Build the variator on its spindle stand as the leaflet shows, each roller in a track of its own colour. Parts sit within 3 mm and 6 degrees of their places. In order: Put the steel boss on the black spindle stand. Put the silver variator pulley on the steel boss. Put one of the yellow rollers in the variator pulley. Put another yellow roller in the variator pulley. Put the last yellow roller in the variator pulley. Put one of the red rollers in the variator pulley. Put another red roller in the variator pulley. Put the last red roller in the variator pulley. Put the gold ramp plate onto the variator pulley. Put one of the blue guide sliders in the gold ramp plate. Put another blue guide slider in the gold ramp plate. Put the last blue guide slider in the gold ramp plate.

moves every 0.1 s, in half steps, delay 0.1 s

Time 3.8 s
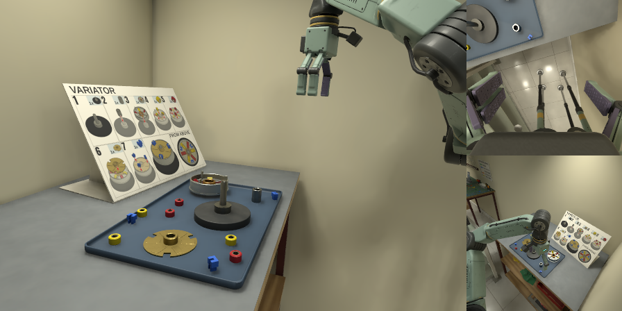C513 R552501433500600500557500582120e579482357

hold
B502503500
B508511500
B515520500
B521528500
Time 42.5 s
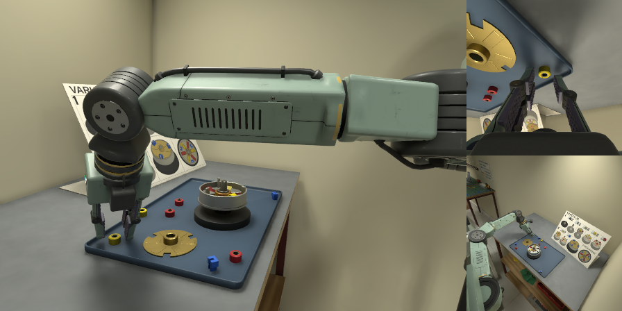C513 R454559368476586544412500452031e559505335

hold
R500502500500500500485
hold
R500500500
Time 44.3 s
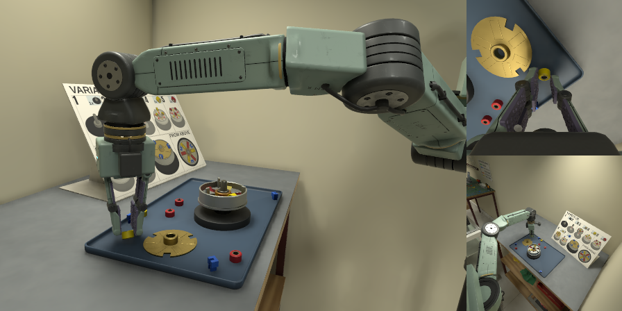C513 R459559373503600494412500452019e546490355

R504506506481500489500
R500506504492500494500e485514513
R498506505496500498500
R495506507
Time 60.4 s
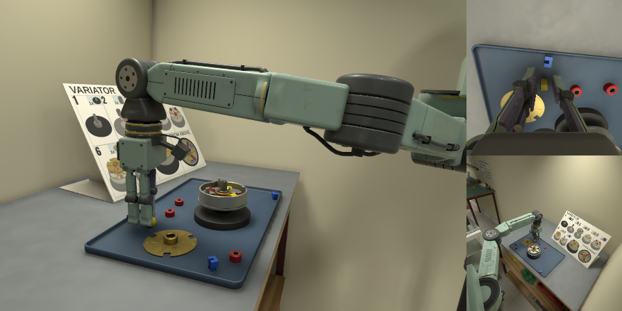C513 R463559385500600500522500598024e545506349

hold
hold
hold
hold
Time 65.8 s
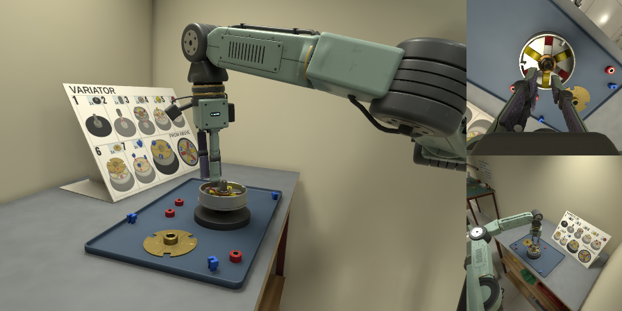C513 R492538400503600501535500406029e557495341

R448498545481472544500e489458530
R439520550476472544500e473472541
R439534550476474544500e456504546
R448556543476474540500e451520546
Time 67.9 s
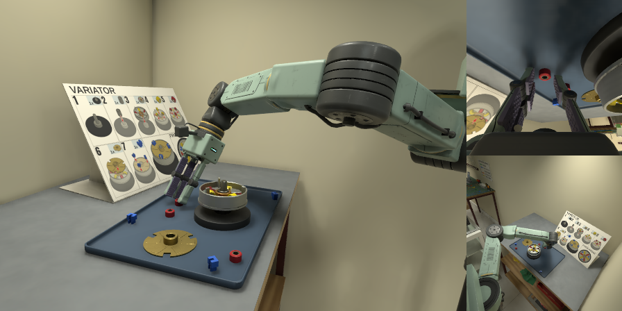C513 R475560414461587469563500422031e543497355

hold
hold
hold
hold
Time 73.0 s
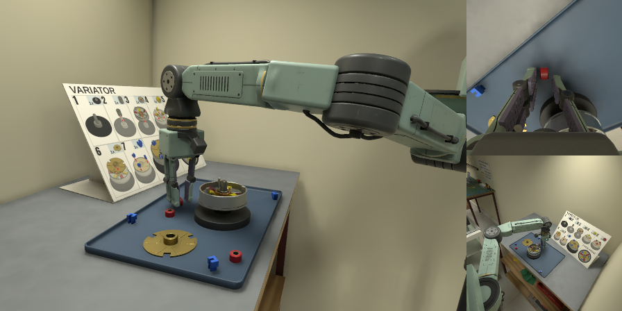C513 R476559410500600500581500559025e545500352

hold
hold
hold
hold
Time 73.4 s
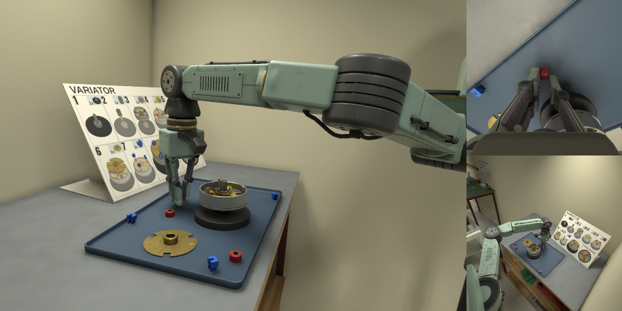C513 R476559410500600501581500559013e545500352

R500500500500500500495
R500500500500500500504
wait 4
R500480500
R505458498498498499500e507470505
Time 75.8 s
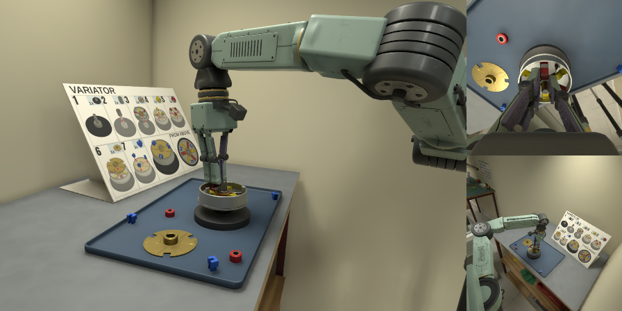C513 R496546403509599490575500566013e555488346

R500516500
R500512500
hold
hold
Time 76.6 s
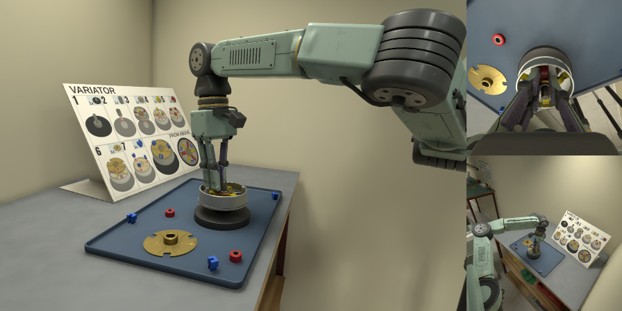C513 R496547402509599489575500566020e554489346

hold
hold
hold
hold
R500486500
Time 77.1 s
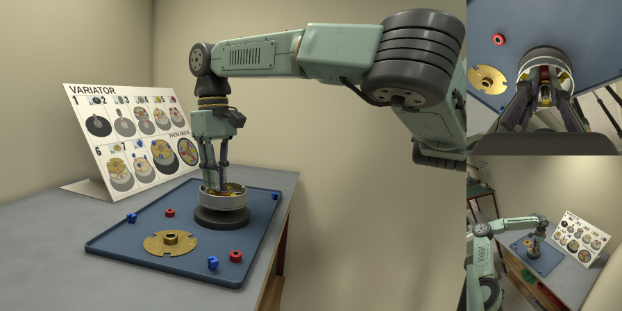C513 R496548402510599489575500566017e554489346

R497468501500502500514e503480508
R486452498493518497500
R471446496486540492500
R448468495480558487500
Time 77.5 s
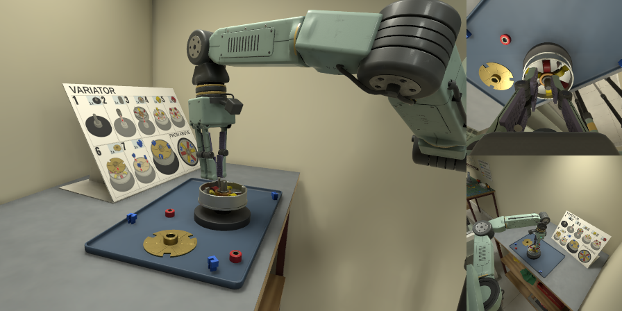C513 R493539402510598483583501555028e552485351

R430496489475568487500e449500567
R425522487471572492500e456506561
R429536487469572495500e467510547
R443558490472564499500e478518525
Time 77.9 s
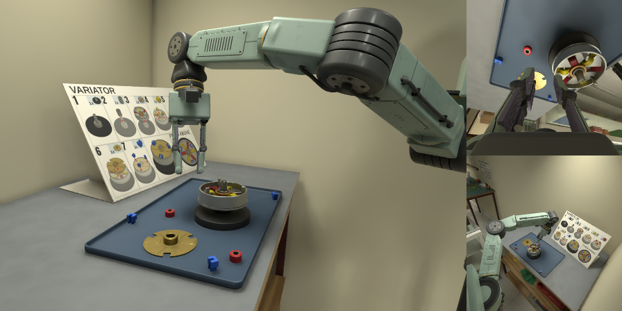C513 R478541400503592460600500507031e543487363

R458572492477554503500e485522509
R477566497485534504500
R492546499494516504500
R498524499499506502500
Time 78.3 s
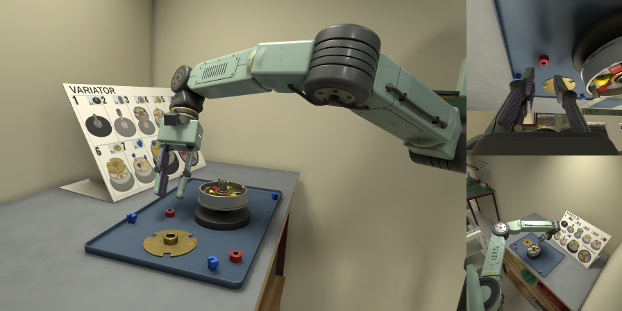C513 R472554399490587451598500481031e540491364

hold
R500502500
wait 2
R500506500
R500510500
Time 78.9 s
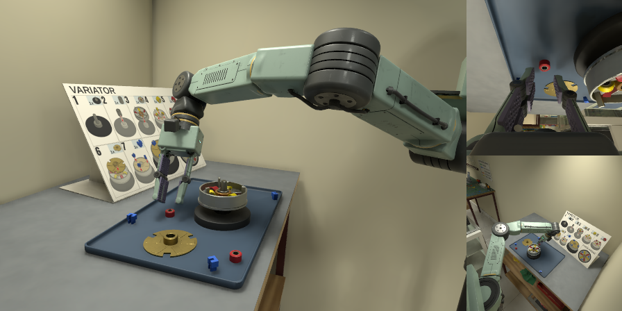C513 R472555399490587451598500480031e540492364

R500516500
R500520500
R500520500
R500514500
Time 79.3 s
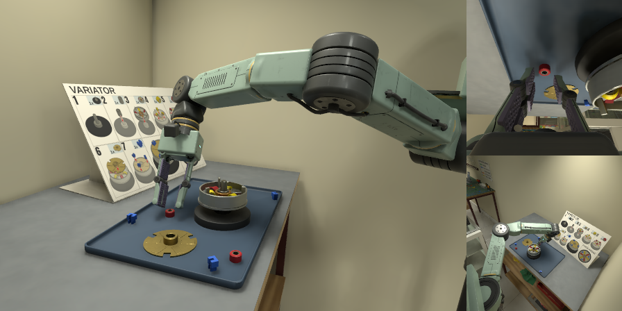C513 R472559399490587451598500480031e540494363

R500506500
hold
hold
R500500500500500500485
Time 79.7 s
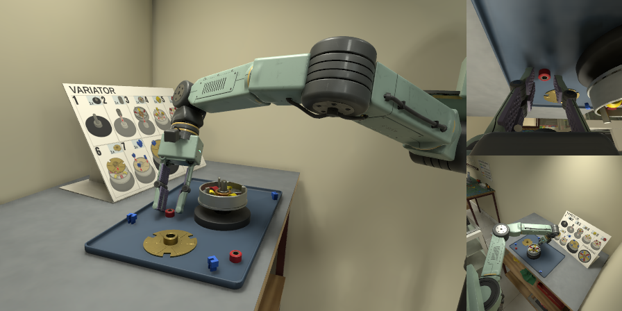C513 R472560399490587451598500480031e539495363

hold
hold
hold
hold
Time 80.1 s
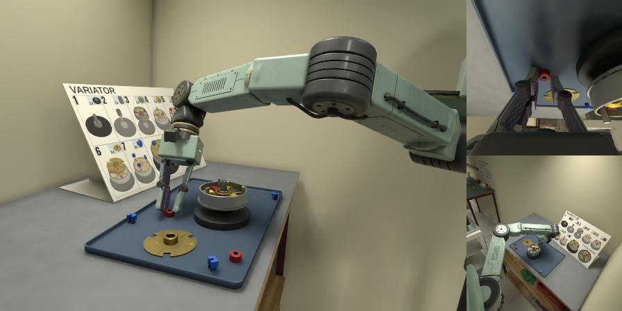C513 R472560399490587451598500480019e539495363

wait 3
R499496497507500499500
R500494496515500496500
R499494493528500495500e520502465
R498494490540500493500
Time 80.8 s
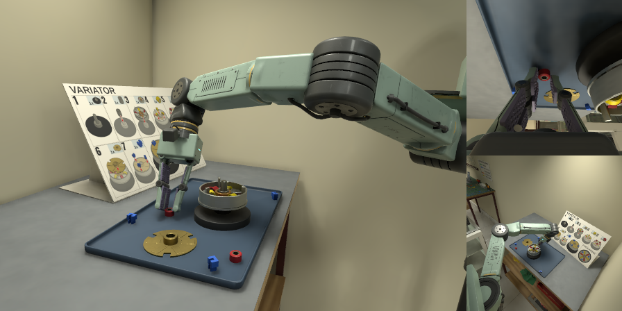C513 R472559398492590458598500480019e541495359

R497494486548500490500
R498498484550500489500
R497502486550500491500
R497504488543500491500
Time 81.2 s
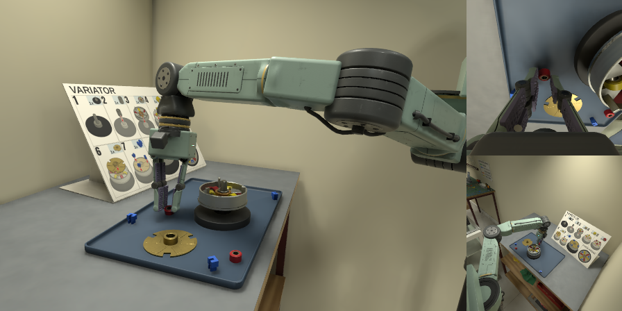C513 R471558395498600491598500480019e547503348

R498506490534500493500
R499508493521500496500e509520484
R498506495510500498500
R499504493
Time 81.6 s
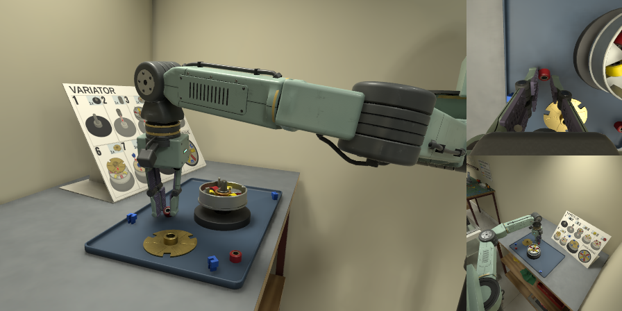C513 R471560393503599513598500480019e549508344

R500506491
R499508488
R499510488
R498510490500500500510
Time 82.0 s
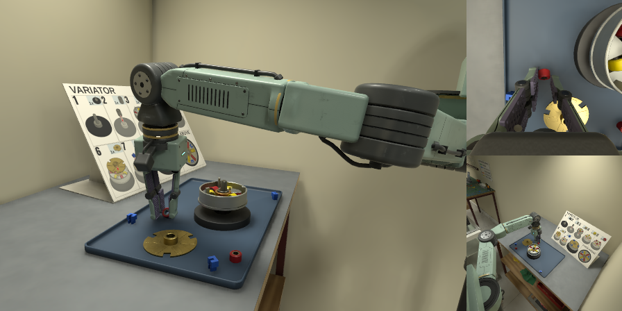C513 R470560392503599514598500480020e550509343

R499510493500500500505
hold
hold
R502498501
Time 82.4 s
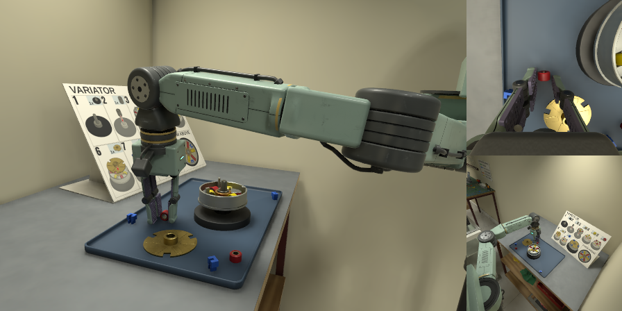C513 R470562390503599514598500480025e550510343

R502492501498496499500
R502486501497488501500
R503480503496458500500
R505480504494428499500e514470493
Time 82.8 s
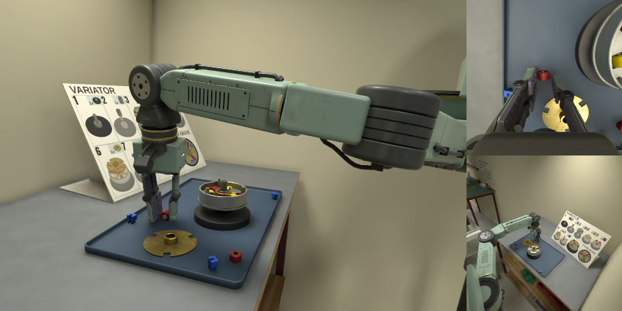C513 R471560391501599513599500488025e550508343

R507486505492412499500e512464497
R508494506493404497500e508466501
R508498506493400495500e504470506
R507498505493402495500e500472511
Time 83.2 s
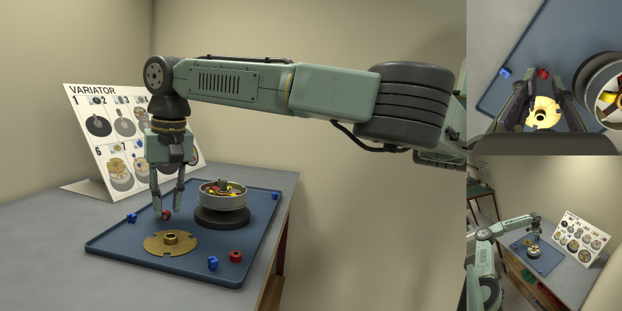C513 R472557392496600506586500552025e552500343

R506500507494402493500e495474515
R506500507496408494500e493478516
R505500504498430495500e495486511
R504500502498456495500
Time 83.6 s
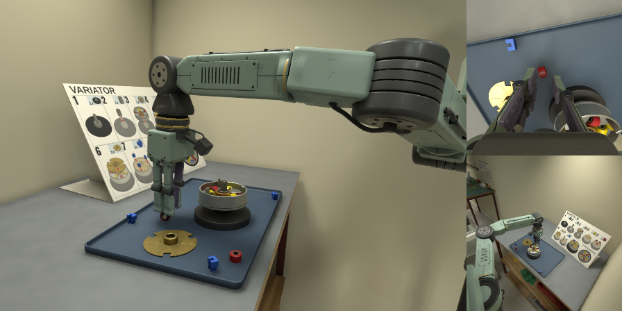C513 R473557393499600500529500596025e551496346

R502500501499478497500
hold
hold
hold
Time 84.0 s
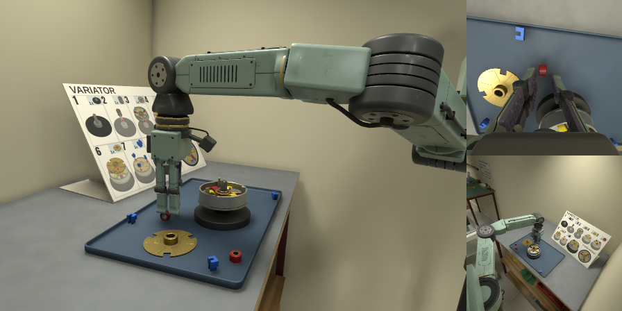C513 R474557393500600500520500598025e551496346

R496504498
R495508496
R497512497
R501512498
hold
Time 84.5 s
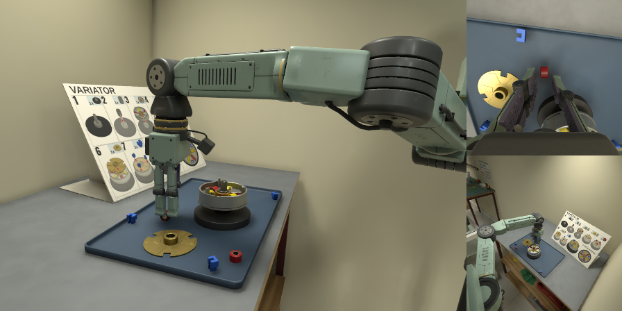C513 R473559393500600500520500598025e551497346

R500502500
hold
R500500500500500500484
hold
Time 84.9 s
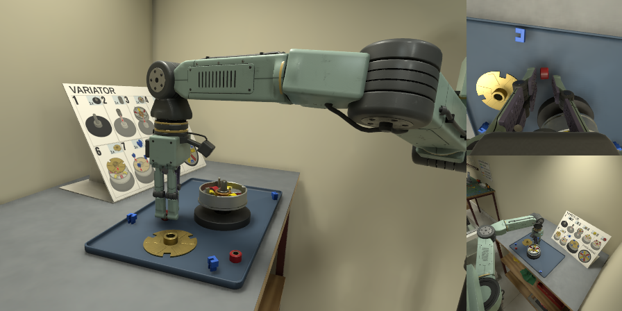C513 R473559393500600500520500598022e551497346

hold
hold
hold
hold
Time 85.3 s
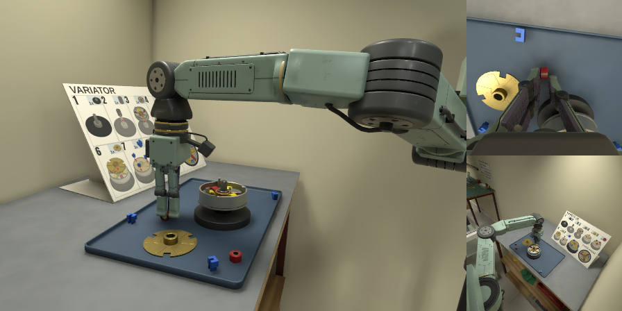C513 R473559393500600500520500598013e551497346

R500500500500500500495
R500500500500500500504
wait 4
R500482500500498500500
R502460501501492498500
R514432502500468496500e509458510
R529418504501440494500e516458503
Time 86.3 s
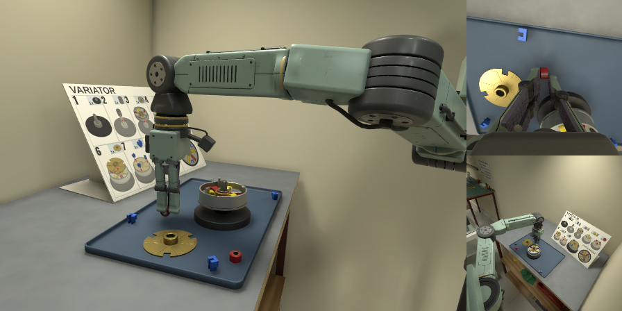C513 R474554393501600500515500599013e552493347

R545426502501420494500e524472489
R558446501502410490500e531480479
R568462504505402489500e538492468
R570476504507402490500
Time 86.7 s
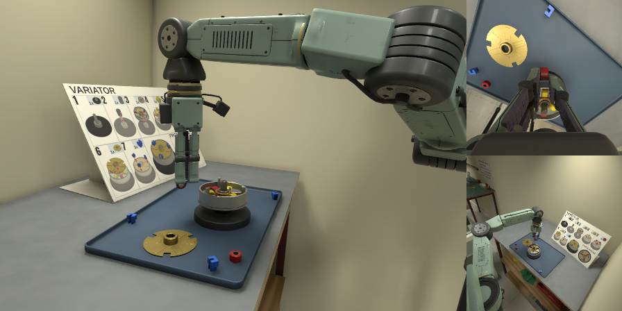C513 R484539393505600503456500590013e558488343

R564494504508404492500e547506457
R554504502508408492500e544512458
R535518500507434494500
R517526501505462498500
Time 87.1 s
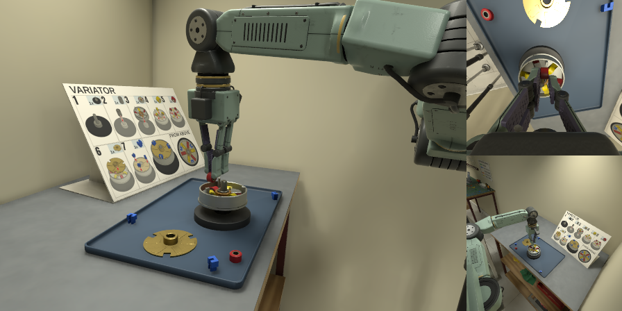C513 R497538394505599511409500542013e567489335

R506518501503484499500
hold
hold
R500506500
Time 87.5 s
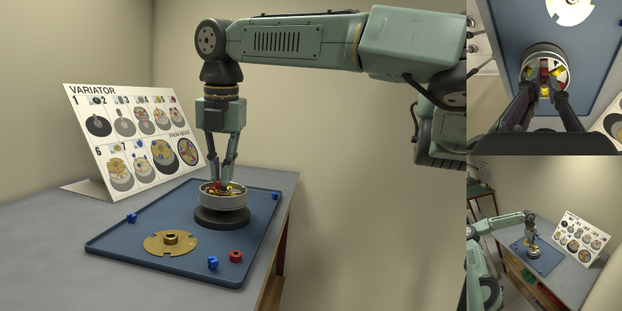C513 R498541394504599513405500531013e569490334

R500510500
R500516500
R500518500
R500520500
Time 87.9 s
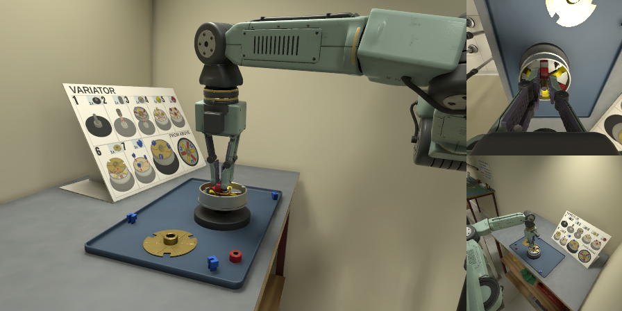C513 R498544394504599513405500532013e568491333

R500520500
R500516500
R500512500
hold
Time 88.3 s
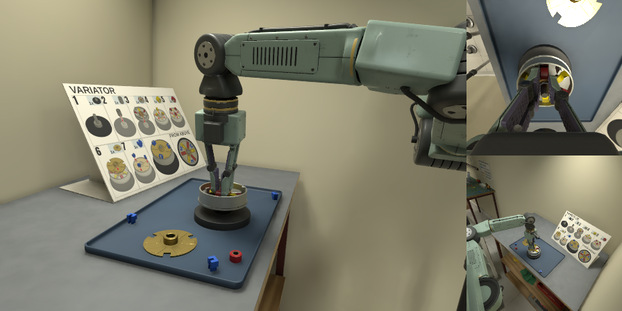C513 R498547394504599513405500532013e568493332

hold
hold
R500502500500500500510
R500502500500500500504
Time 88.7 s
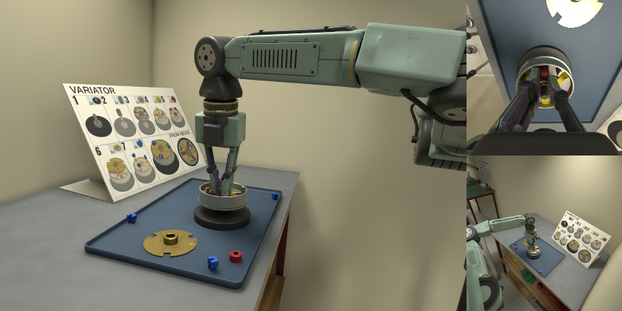C513 R498548394504599513405500532014e568493332

hold
hold
hold
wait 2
R500484500
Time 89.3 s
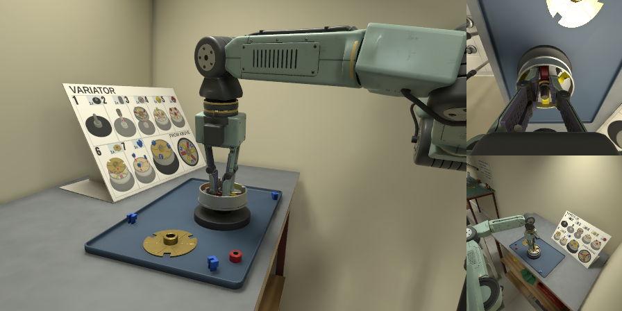C513 R498548394504599513405500532017e568493332

R500468496501504498514e502484505
R497462472508526497500e503500499
R496468444517552492500e500524491
R501488418521568487500
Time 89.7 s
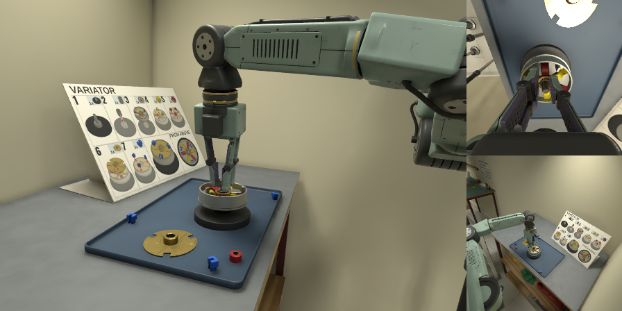C513 R498541390508598516410500544017e569494332

R509508406521574483500e489532495
R513522401518578479500e486508507
R516528404514576478500e480482520
R521542417510574478500e475486522
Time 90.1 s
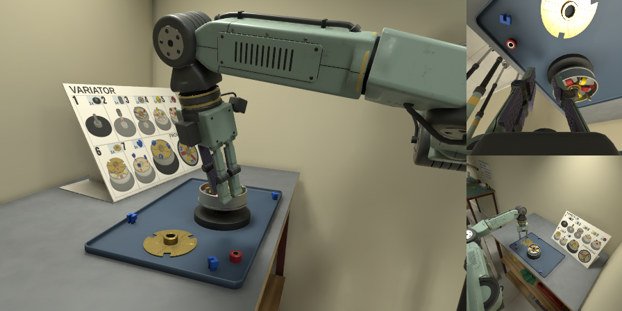C513 R500543370531593520446500584031e566497333

R525552439507566479500e473492521
R524552465503546484500e484498512
R519540486500524491500
R511522496
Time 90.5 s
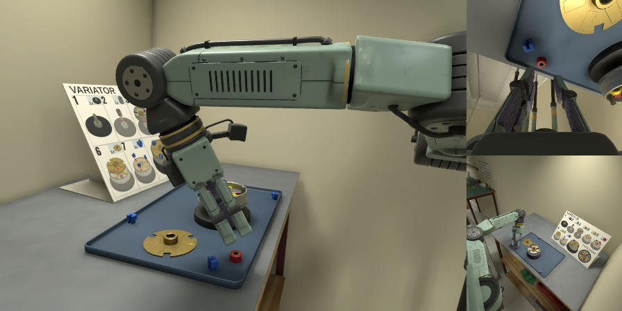C513 R504553359549587509483500599031e563497335

hold
R500500500
hold
hold
